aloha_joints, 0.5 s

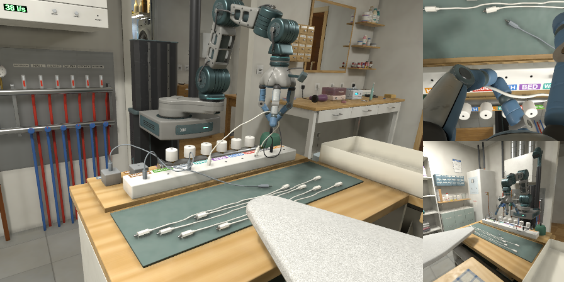R joints -47 46 11 102 1 67 136, 537 126 1008, 0 -1 -100, -72 -70 0, 0, tips 0 -7 157, 100 0 155, 0 8 157, -97 0 156. Torso joints 587. Base. Camera 1180 -540 1180, -80 53 -28, 54 84 4
[-0.815, 0.795, 0.194, 1.781, 0.012, 1.168, 2.381, 0.00, 0.000, -0.007, 0.157, 0.100, 0.000, 0.155, 0.000, 0.008, 0.157, -0.097, 0.000, 0.156, 0.587, 0.000, 0.000, 0.000]

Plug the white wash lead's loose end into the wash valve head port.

[-0.853, 0.758, 0.301, 1.749, 0.011, 1.091, 2.538, 0.00, 0.000, -0.001, 0.154, 0.097, 0.000, 0.156, 0.000, -0.001, 0.152, -0.098, 0.000, 0.156, 0.588, 0.000, 0.000, 0.000]
